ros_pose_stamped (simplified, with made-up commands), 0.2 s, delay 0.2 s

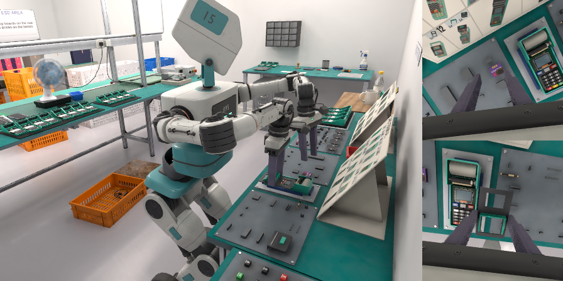R 390 -86 830, -1 0 -100, -1 -100 0, 68. L 458 122 844, 16 -1 -99, -37 -93 -5, 52. Base. Camera 659 -983 1361, -47 79 -39, 87 50 -3
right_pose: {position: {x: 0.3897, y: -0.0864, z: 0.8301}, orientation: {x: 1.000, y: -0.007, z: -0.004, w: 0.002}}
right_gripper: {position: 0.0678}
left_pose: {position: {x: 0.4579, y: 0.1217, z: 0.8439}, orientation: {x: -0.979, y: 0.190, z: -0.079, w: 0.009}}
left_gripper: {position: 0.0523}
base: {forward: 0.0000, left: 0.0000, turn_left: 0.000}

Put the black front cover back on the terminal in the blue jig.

right_pose: {position: {x: 0.3812, y: -0.0119, z: 0.8267}, orientation: {x: 1.000, y: -0.007, z: -0.002, w: -0.002}}
right_gripper: {position: 0.0581}
left_pose: {position: {x: 0.4587, y: 0.1497, z: 0.8439}, orientation: {x: -0.995, y: 0.044, z: -0.085, w: 0.003}}
